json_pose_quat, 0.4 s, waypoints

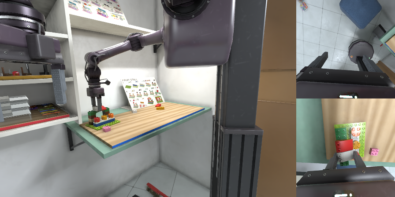R 557 -196 114, 0 0 -100, -89 46 0, 47. L 347 351 259, 0 0 -100, 0 -100 0, 110. Base. Camera 100 560 308, 19 -97 -17, -98 -19 -4
{"right": {"position": [0.557, -0.196, 0.114], "rotation": [0.001, 0.519, -0.855, 0.000], "gripper": 0.047}, "left": {"position": [0.347, 0.351, 0.259], "rotation": [0.001, 1.000, 0.000, -0.001], "gripper": 0.110}, "base": [0.000, 0.000, 0.000]}

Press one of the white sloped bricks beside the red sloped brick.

{"right": {"position": [0.556, -0.196, 0.105], "rotation": [0.000, 0.522, -0.853, 0.002], "gripper": 0.037}}
